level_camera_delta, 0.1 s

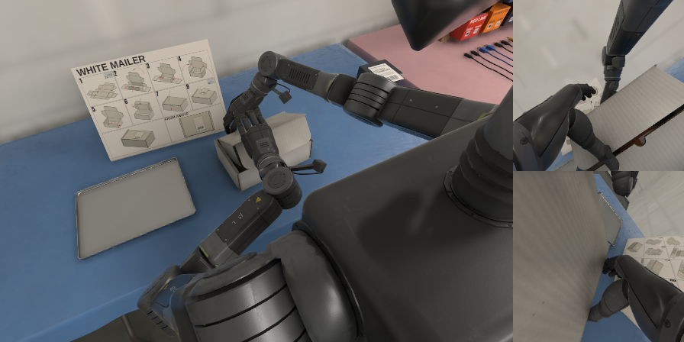R -73 631 695, -5 99 11, -89 1 -45, 90, tips 16 -6 124, 22 99 125, 4 99 125, -12 100 122, -27 100 105. L -28 545 555, -23 68 69, 22 73 -65, 96, tips 15 30 112, 21 -115 119, 4 -115 121, -13 -116 117, -28 -111 98. Base. Camera 1454, -5 77 63, 100 6 0

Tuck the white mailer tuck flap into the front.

R500501499500499500501t499500500i501500500m500500500r500500500l500500500 L498499504497499499500t500500499i500504502m500500499r500505503l500502502 B500500500
